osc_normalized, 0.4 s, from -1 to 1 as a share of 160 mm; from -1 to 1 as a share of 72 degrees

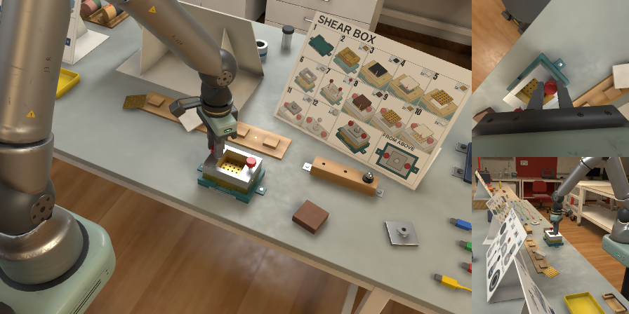R 423 -163 87, 0 0 -100, 61 79 0, 23. Base. Camera -204 -481 802, 63 27 -73, 43 -90 5

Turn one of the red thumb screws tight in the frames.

[-0.003, 0.002, -0.001, -0.001, 0.000, -0.649, 1.00, 0.000, 0.000, 0.000]
